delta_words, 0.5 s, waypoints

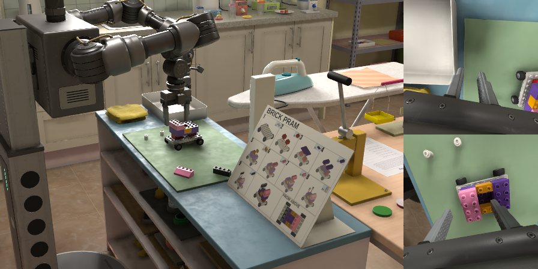R -96 725 1918, 0 100 0, 85 0 52, 75. L -80 730 2152, 0 100 0, 28 0 -96, 27. Base. Camera 842, 0 38 93, 100 0 0

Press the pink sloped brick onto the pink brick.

R right 15 up 3 near 105 cw 26 L right 0 B500500500
